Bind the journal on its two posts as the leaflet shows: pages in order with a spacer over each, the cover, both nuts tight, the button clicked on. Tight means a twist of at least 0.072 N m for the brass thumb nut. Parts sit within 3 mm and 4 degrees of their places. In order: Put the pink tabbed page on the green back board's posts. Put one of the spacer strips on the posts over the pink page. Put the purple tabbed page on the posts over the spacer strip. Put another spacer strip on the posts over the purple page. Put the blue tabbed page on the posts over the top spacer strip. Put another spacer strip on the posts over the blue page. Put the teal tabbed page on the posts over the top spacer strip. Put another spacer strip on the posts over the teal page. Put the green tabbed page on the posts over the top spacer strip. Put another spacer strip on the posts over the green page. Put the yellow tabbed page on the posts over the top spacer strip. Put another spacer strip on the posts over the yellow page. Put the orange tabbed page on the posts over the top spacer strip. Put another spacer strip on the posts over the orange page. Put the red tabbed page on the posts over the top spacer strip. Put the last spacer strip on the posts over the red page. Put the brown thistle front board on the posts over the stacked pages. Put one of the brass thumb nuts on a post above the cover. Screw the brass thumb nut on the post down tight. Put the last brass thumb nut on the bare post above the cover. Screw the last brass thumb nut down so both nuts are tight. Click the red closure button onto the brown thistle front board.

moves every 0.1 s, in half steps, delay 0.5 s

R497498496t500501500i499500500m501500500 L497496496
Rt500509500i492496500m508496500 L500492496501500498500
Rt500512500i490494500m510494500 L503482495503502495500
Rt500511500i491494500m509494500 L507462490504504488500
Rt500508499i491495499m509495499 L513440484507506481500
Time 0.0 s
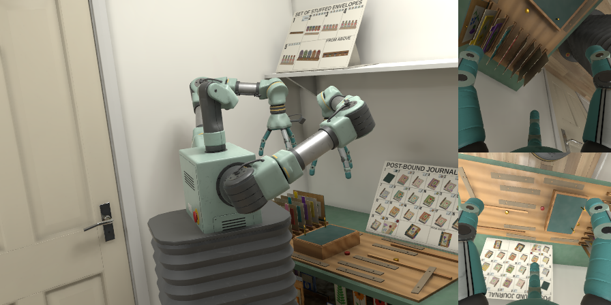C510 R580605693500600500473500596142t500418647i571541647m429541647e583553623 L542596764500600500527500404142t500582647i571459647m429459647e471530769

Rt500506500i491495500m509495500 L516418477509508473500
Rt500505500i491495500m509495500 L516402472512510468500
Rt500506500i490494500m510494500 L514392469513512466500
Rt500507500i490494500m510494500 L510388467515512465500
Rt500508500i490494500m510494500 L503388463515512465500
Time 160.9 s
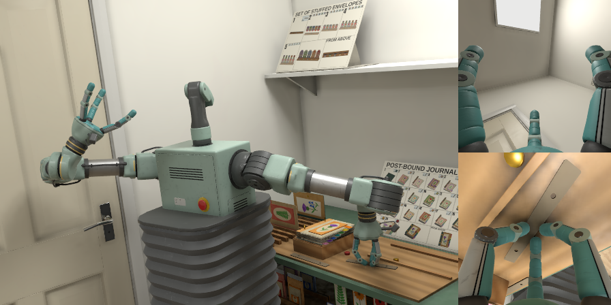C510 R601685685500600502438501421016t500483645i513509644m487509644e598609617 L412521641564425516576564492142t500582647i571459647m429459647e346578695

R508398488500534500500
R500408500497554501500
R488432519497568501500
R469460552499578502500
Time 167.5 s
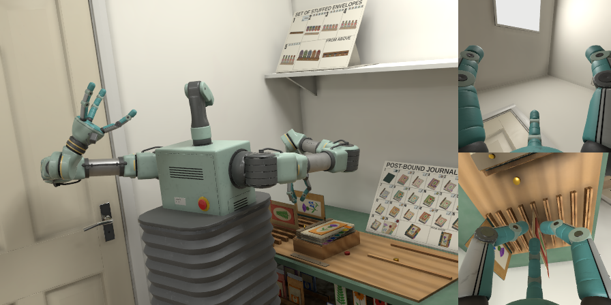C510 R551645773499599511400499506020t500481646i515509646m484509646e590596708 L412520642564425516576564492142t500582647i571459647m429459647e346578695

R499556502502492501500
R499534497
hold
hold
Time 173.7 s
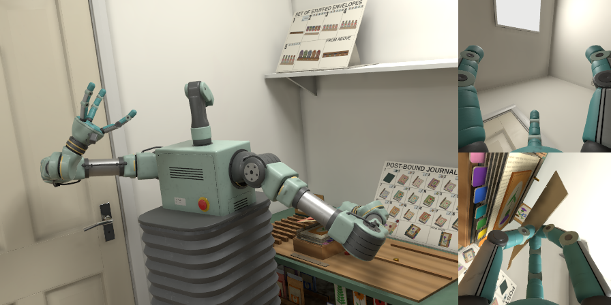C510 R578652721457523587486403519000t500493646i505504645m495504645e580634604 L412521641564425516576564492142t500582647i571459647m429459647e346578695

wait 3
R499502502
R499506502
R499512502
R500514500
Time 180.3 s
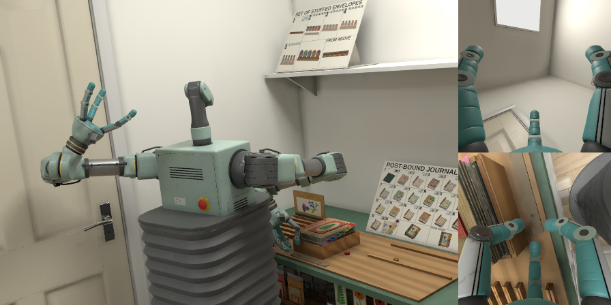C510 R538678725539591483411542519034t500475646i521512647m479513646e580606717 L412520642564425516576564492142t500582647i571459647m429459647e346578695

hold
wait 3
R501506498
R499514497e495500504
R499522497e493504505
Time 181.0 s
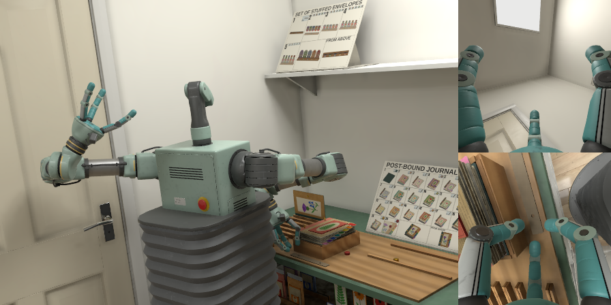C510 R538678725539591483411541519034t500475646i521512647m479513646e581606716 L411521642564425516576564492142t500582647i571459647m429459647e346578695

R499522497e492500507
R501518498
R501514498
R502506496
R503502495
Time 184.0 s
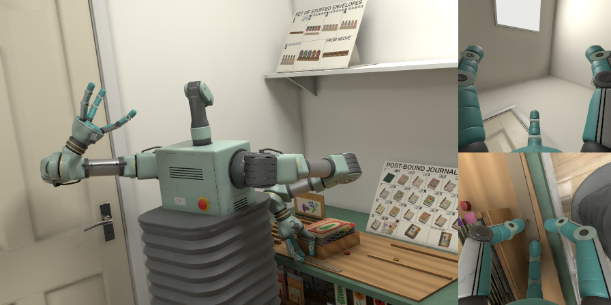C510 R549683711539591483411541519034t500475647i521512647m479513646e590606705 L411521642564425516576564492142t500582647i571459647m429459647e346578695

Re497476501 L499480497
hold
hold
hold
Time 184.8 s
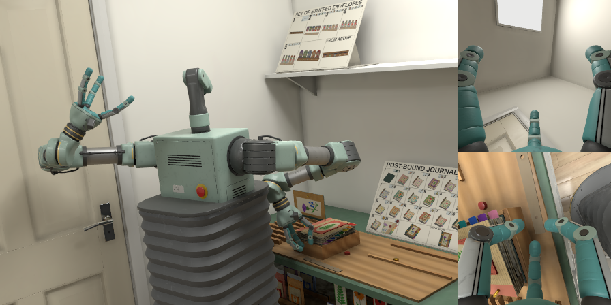C510 R549673711539591483411541519034t500475647i521512647m479513646e590596705 L411510642564425516576564492142t500582647i571459647m429459647e346567695

R519506476507500517500
R526508466511500526500
R533512456516500535500
R537514454519496541500
R538514452515482541500
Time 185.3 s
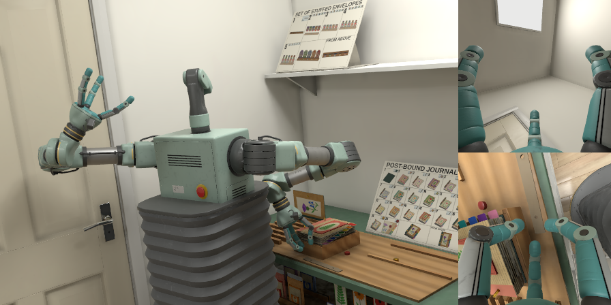C510 R549673711538591484411541519035t500474647i522513647m478513646e590596705 L411510642564425516576564492142t500582647i571459647m429459647e346567695

R537514454511464535500 L500498496
R531512462507438526500
R524510470503416515500 L497498501
R515506483501406507500e506468470
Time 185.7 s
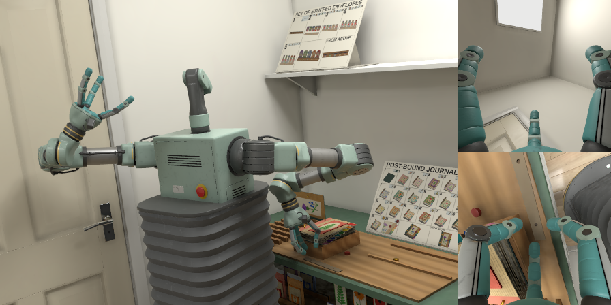C510 R552675707528595488407530521040t500472647i524514647m476514646e600597688 L411510642564425516577564492142t500582647i571459647m429459647e346567695

R508502493499410502500e506466501
R503500499499432502500
R501498498500454500500
R499498497500476500500
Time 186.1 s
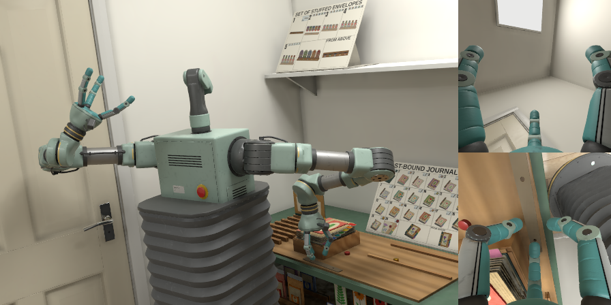C510 R558678699506600498401506510040t500472647i524514647m476514646e607595658 L412510641564425516576564492142t500582647i571459647m429459647e346567695

hold
hold
hold
R499498502
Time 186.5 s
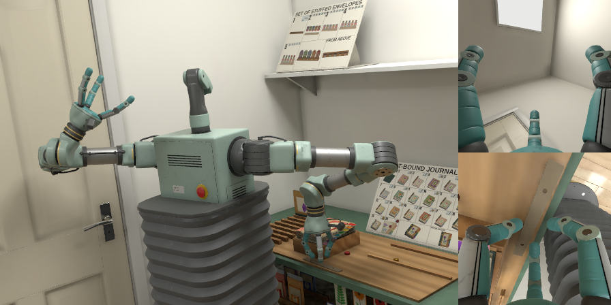C510 R561679696501600501412501453040t500472647i524514647m476514646e608590654 L412510641564425516576564492142t500582647i571459647m429459647e346567695

hold
hold
R499498502
hold
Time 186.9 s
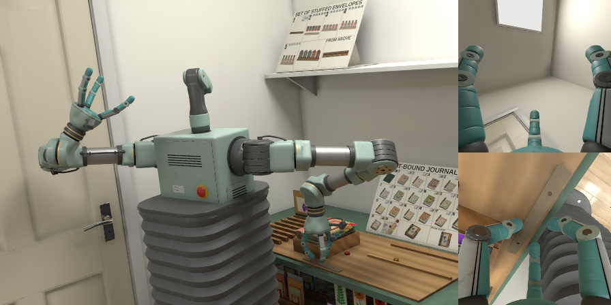C510 R561679696501600501417501444040t500472647i524514647m476514646e608589655 L412510641564425516576564492142t500582647i571459647m429459647e346567695

R498498504
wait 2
R498498499
hold
R499502497
R497510496
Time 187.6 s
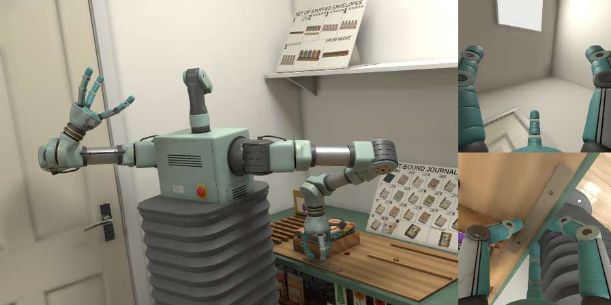C510 R561679696501600501417501444040t500472647i524514647m476514646e608589655 L412510641564425516576564492142t500582647i571459647m429459647e346567695

R497518496
R497526496
R499526497t500505500i495497500m504498500
R498522499503502499500
R498512499t500505500m504498500
Rt500504500i496497500m504498500
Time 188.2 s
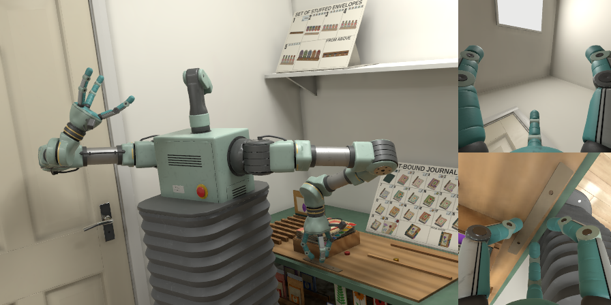C510 R560680696501600501417501444040t500472647i524514647m476514646e608589655 L412510641564425516576564492142t500582647i571459647m429459647e346567695

R499504502t500502499i497499499m502499499
Rt500505498i492496497m506496497
Rt500506498i491496497m507496497
hold
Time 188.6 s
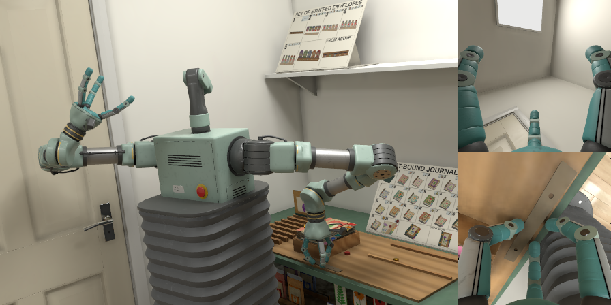C510 R560684695501600501417501444034t500476647i521513647m478513646e607593655 L412510641564425516576564492142t500582647i571459647m429459647e346567695

Ri495496498m505496498
Rt500504499i495495498m505496498
R500496500i496496498m504496498
R500488500
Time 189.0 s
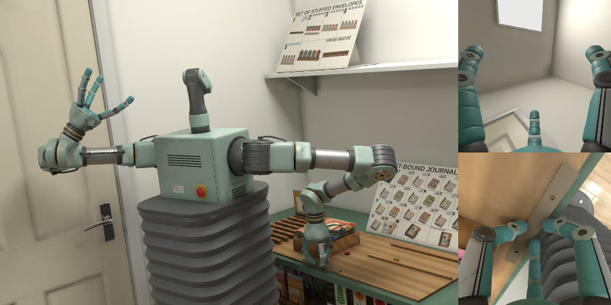C510 R560685695501600502417502445025t500480646i519510645m482510645e607593655 L411510641564425516576564492142t500582647i571459647m429459647e346567695

R502472501496500503500e504476502
R500452500495498504500e505462498
R501426503493498510500e507442490
R499398502488500514500t500504498e507426481
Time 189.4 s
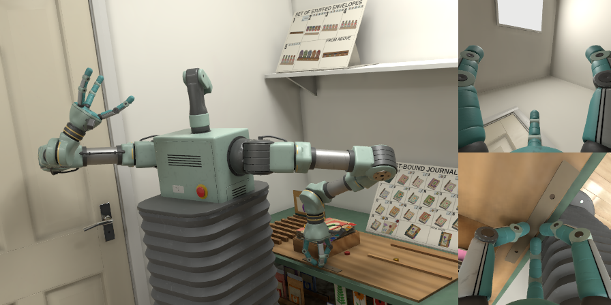C510 R560685695501600502417502445016t500483645i513509644m487510644e607594655 L411510641564425516576564492142t500582647i571459647m429459647e346567695

R503382508486506520500e505420478
R503380520484512519500e500424487 Le500494500
R507400544488532514500e499442506
R510432573490556506500e498466539
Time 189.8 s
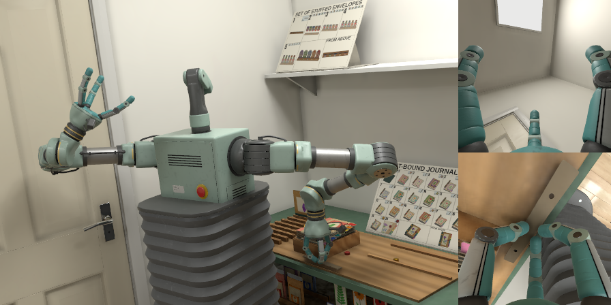C510 R560682695500600501417501445014t500482646i511508644m489508643e608590655 L412510641564425516576564492142t500582647i571459647m429459647e346567695

R514462601495586497500 Le500504500
R518482624496608489500
R518492637497624483500
R520494642498630481500
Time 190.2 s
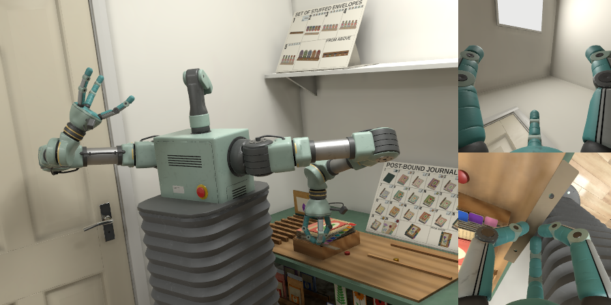C510 R560663697490599494416488447014t500482645i510508644m489508643e608577651 L412510641564425516576564492142t500582647i571459647m429459647e346567695

R517494634498624481500e480512606
R515498620499612484500e475510597 Le499500502
R510506590499586488500
R508524560500558491500
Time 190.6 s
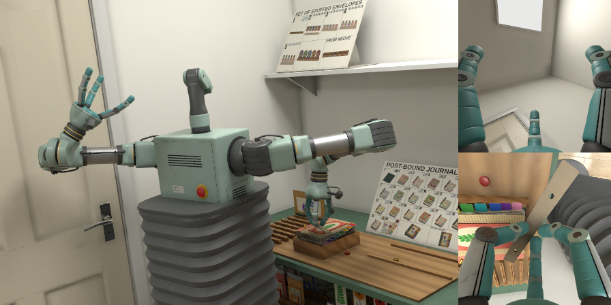C510 R563654712487599495402486489014t500482645i510508644m489508643e608574660 L412510641564425516576564492142t500582647i571459647m429459647e346567695

R504530531500532496500
R503532513502514496500
R499526502
hold
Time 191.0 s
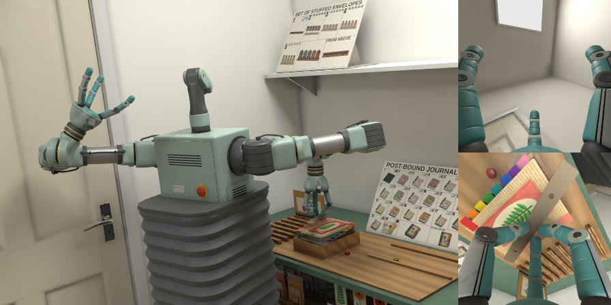C510 R567653736496600500420497560014t500482645i510508644m489508643e605576679 L412510642564425516576564492142t500582647i571459647m429459647e346566695

hold
hold
hold
hold
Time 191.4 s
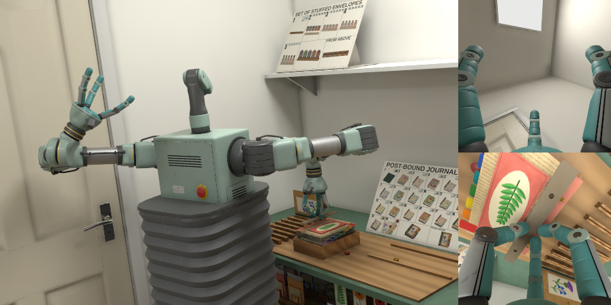C510 R568658745500600500439500580014t500482645i510508644m489508643e602581686 L412510642564425516576564492142t500582647i571459647m429459647e346567695

R500496496
hold
hold
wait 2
R494498504
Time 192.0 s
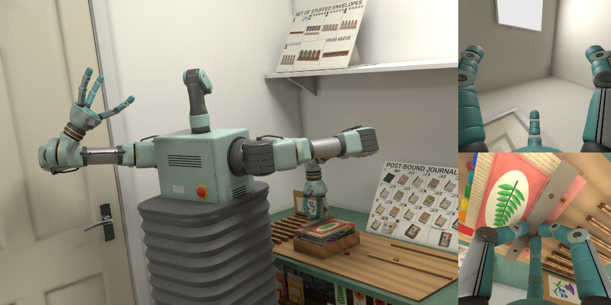C510 R568660745500600500439500580014t500482645i510508644m489508643e602582687 L412510642564425516576564492142t500582647i571459647m429459647e346567695

R489498508
R482500518500502500500
R477500522
R480500521
R485502512
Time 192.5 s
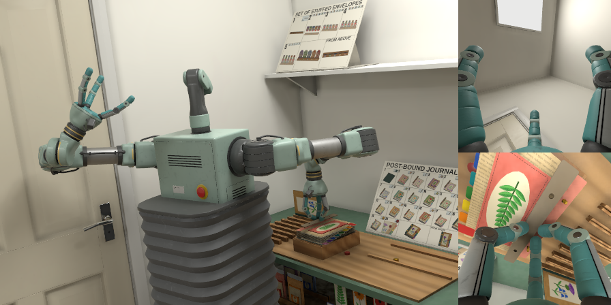C510 R568660744500600500439500580014t500482645i510508644m489508643e602582686 L412510641564425516576564492142t500582647i571459647m429459647e346567695

R494506504
R496510498
R499512497
R501512498
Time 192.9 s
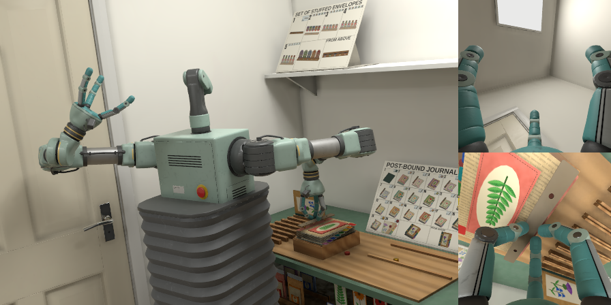C510 R565660748500600500440500580014t500482645i510508644m489508643e601582690 L412510641564425516576564492142t500582647i571459647m429459647e346567695

R500508500
hold
hold
hold
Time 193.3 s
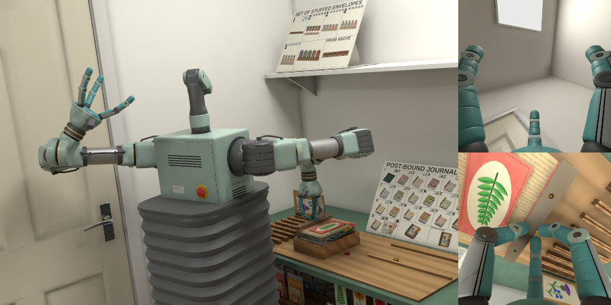C510 R564661749500600500440500580014t500482645i510508644m489508643e600583692 L412510642564425516576564492142t500582647i571459647m429459647e346567695

R499498497
Rt500502499i502499500m498499500
Rt500498500i506501502m494502502
Rt500495501i509503503m491503503
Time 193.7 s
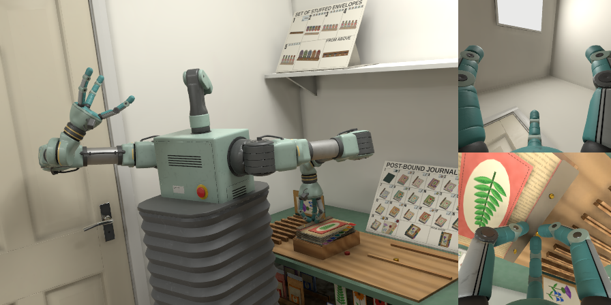C510 R564663749500600500440500580014t500482645i510508643m489508643e600585692 L412510642564425516576564492142t500582647i571459647m429459647e346567695

Rt500494501i509504503m492503503
Rt500496501
hold
Ri501500500
R499494497
R498480499
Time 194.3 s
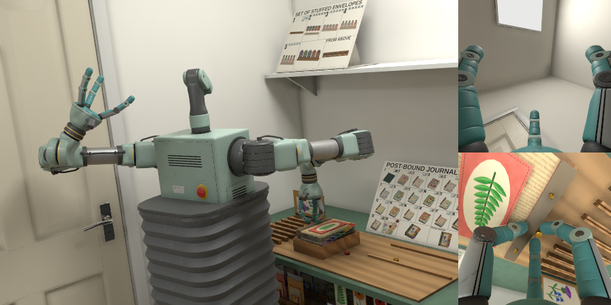C510 R564663749500600500440500580024t500479646i517510646m483510645e600585692 L412510642564425516576564492142t500582647i571459647m429459647e346567695

R498464504500498500500
R503460520504488500500
R506468541510474498500t500504500i496498500m503498500
R512474573517452497500t500503499i497498499m503498499
R516474600521430497500t500506498i492496497m508496497
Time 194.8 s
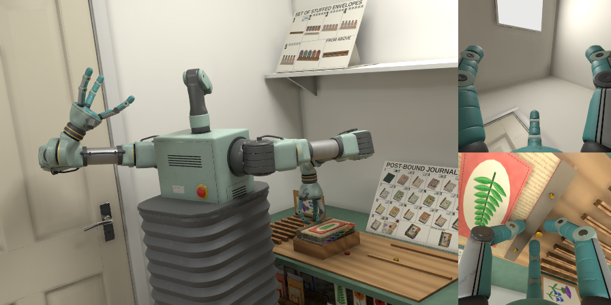C510 R564663749500600500440500580031t500476647i520512647m480511646e600585692 L412510642564425516576564492142t500582647i571459647m429459647e346567695

R522472624527410496500t500501500i499500500m501500500
R524472633531400496500t500503499i496498499m503498499
R525472632534398495500t500500502i502501502m498501502
R523474626533400497500t500501500i499499500m501499500e470498545
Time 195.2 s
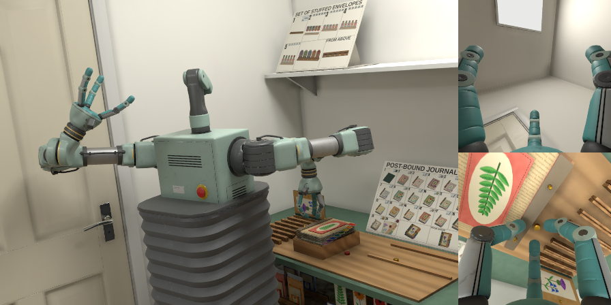C510 R564658752500600502435498576029t500477647i520511647m480511646e599581693 L412510641564425516576564492142t500582647i571459647m429459647e346567695

R522476615531406496500t500498501i501501501m499501501
R521476609530414495500t500499500
R519480599527420496500i501501501
R517482590524430497500
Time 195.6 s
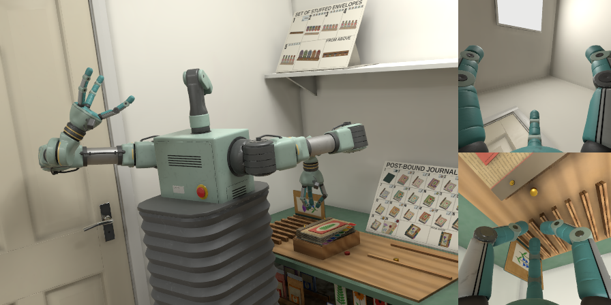C510 R568653772497599516407492536020t500481646i515509645m485509645e596580700 L412510642564425516576564492142t500582647i571459647m429459647e346567695

R514486574520442497500
R510500547514462498500
R503510524508478497500
R502512505
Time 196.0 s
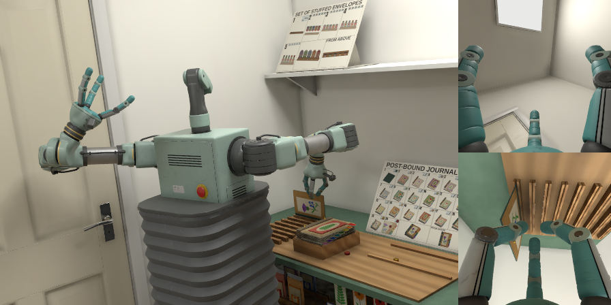C510 R572649794486594530403492477021t500481646i515509646m484509646e590580709 L412510642564425516576564492142t500582647i571459647m429459647e346567695

hold
hold
hold
hold
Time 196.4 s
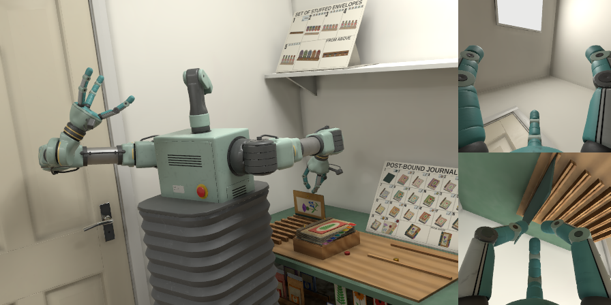C510 R574647809475591533418498443022t500481646i516510647m484509646e579584720 L412510642564425516576564492142t500582647i571459647m429459647e346567695

R498502499
R496510503t500504500i496497499m503498500
R495522506i495497499
R491528509t500505500i495497500m504498500
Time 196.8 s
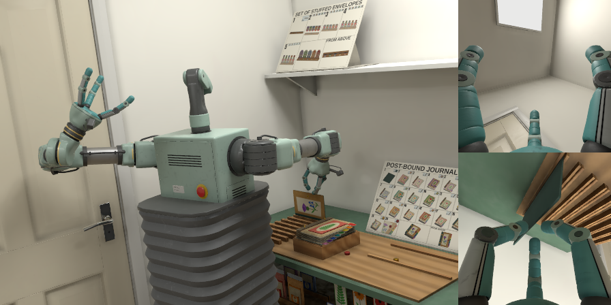C510 R574649810475591534420500440022t500481646i516510647m484509646e578586721 L411510642564425516576564492142t500582647i571459647m429459647e346567695

R492528507t500505500i496498500m504498500
R492520507t500504500i496498500m504498500
R498510504t500505500i496497500m504498500
R498502499t500505500i496497500m504497500
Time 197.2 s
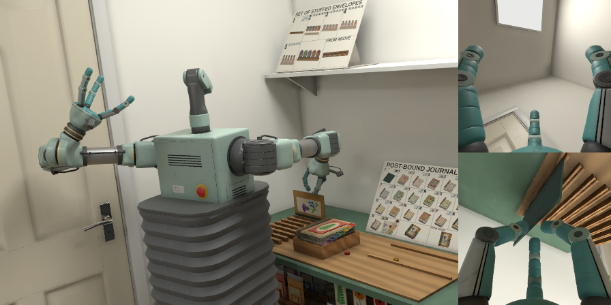C510 R574650810475591534420500440018t500483646i515509647m485509646e577586722 L411510642564425516576564492142t500582647i571459647m429459647e346567695

Rt500499500i496497500m504497500
Rt500499500i495497500m500499500
Rt500510495i490493493m510494493
Rt500519490i480488484m520488485
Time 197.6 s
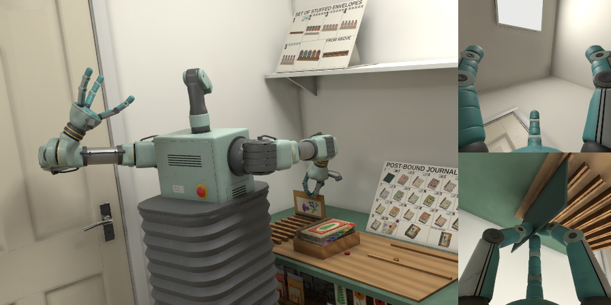C510 R573655812475591534420500440008t500488646i510506647m490506646e574590724 L411510642564425516576564492142t500582647i571459647m429459647e346567695

Rt500525484i474484475m527485477
Rt500523485i475484477
Rm525485479
R499486497
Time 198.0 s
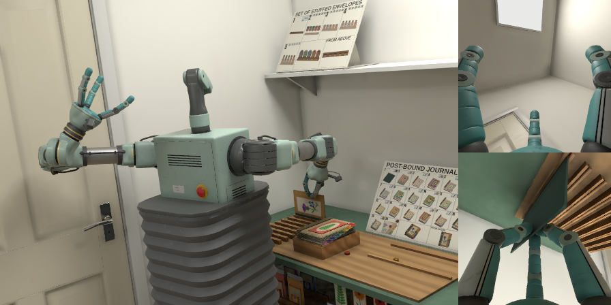C510 R573656812475591534420500440004t500488647i506504648m492505647e573590724 L411510642564425516576564492142t500582647i571459647m429459647e346567695

R499470497
R504450493504500502500
R510436485509500505500
R522424471515500510500
R533416454524500519500
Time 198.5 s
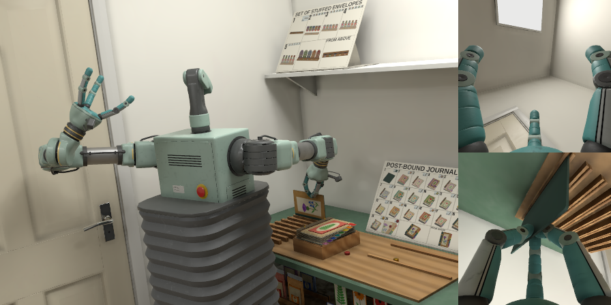C510 R573656812475591534420500440000t500491646i504504645m494504645e573590724 L411510642564425516576564492142t500582647i571459647m429459647e346567695

R545406438532500525500
R553396426538500531500
R556390421542500532500
R555390418543500535500
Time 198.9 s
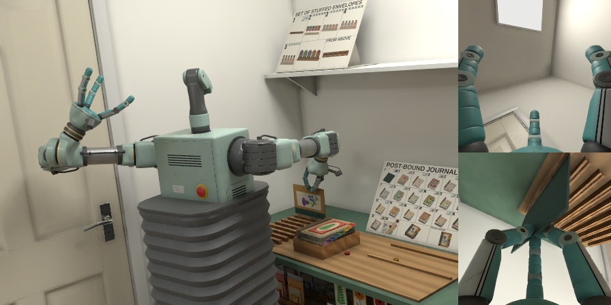C510 R574648811474589536420501440000t500491646i504504645m494504645e577586722 L411510642564425516577564492142t500582647i571459647m429459647e346567695

R548406414536506539500
R536434408529514544500
R517474396516526553500
R498514385502536562500
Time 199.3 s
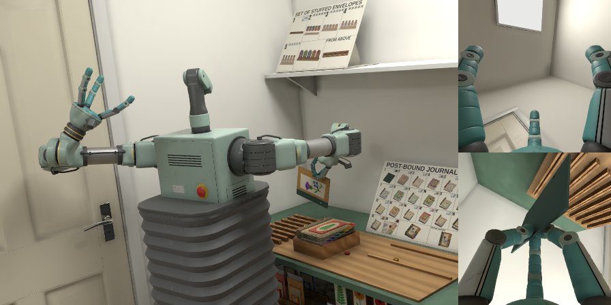C510 R580633803464579550420501440000t500491646i504504645m494504645e593584704 L412510642564425516576564492142t500582647i571459647m429459647e346567695

R483544375491544571500
R474562370484546575500
R471568368483548577500
R468570369482548576500
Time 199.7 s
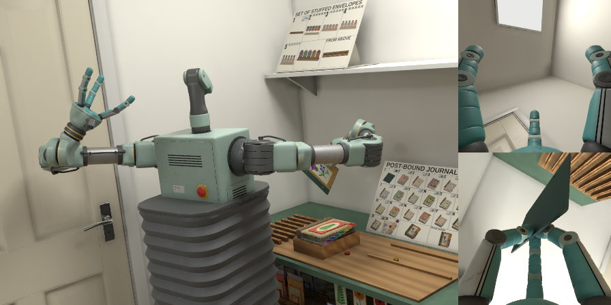C510 R589615787450552569417494445000t500491646i504504645m494504645e604589681 L412510641564425516576564492142t500582647i571459647m429459647e346567695

R469568372482548576500
R469566376482546574500
R472560387483544568500e457500377
R476550407487536556500e461496404
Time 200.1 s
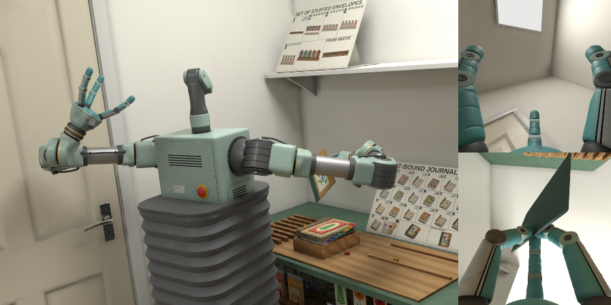C510 R586623765452535580416456469000t500491646i504504645m494504645e606600652 L412510641564425516576564492142t500582647i571459647m429459647e346567695

R481540423488530546500e465496424
R483536435491526540500e463506436
R484534438491524540500e462506438
R484534438492524538500e458510441
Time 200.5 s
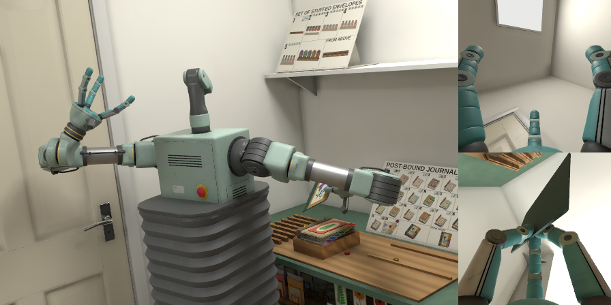C510 R582634743464524590440420498000t500491646i504504645m494504645e600605625 L412510641564425516576564492142t500582647i571459647m429459647e346567695

R487540451494520530500e463518454
R491552469494512520500e469532473
R495546488e481532493
R498528499e491520500
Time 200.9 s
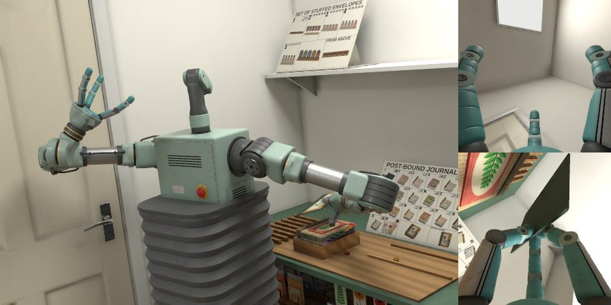C510 R579642729475522594467407513000t500491646i504504645m494504645e593604609 L412510641564425516576564492142t500582647i571459647m429459647e346567695

Re497508501
R499500502
hold
hold
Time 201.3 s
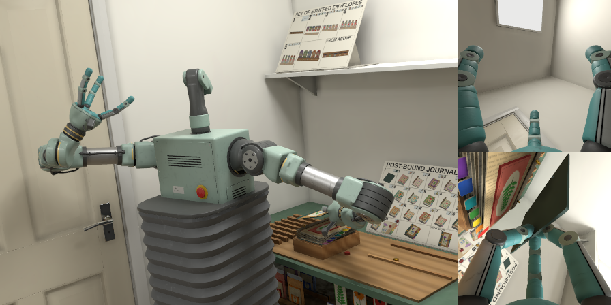C510 R577650721481522596485403520000t500491646i504504645m494504645e587607601 L411510641564425516577564492142t500582647i571459647m429459647e346567695

hold
hold
hold
R500500504500502500500
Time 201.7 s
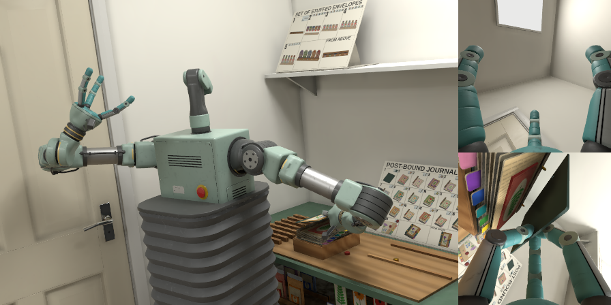C510 R577652721481522596485403520000t500491646i504504645m494504645e585610601 L412510641564425516576564492142t500582647i571459647m429459647e346567695

hold
R500498504
hold
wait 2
R499502502
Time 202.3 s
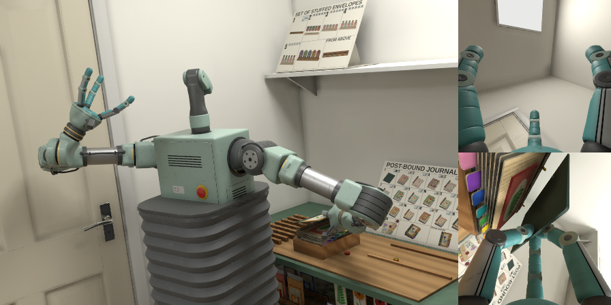C510 R577652721482522596485403520000t500491646i504504645m494504645e585610601 L412510641564425516576564492142t500582647i571459647m429459647e346567695

R499506502
R499512502501498498500
R499514502
R497514501
R497514501
R497514501
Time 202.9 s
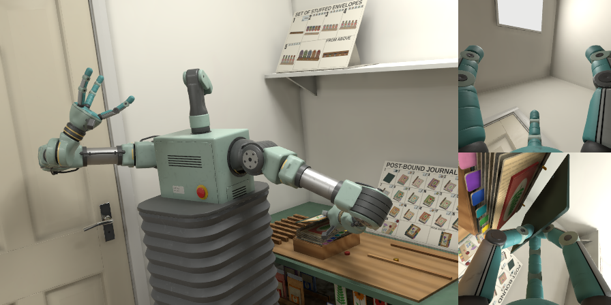C510 R577653721482522596485403520000t500491646i504504645m494504645e585611601 L412510641564425516576564492142t500582647i571459647m429459647e346567695

R499514502
R499510502
R499508502
hold
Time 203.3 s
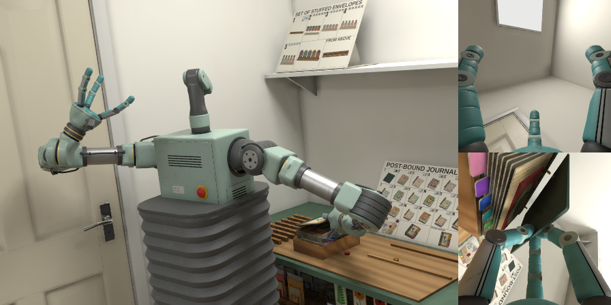C510 R577655721481522596485403519000t500491646i504504645m494504645e585612601 L412510641564425516576564492142t500582647i571459647m429459647e346567695

hold
hold
Rt500517490i481488484m519488485
Rt500506497i493496496m507496496
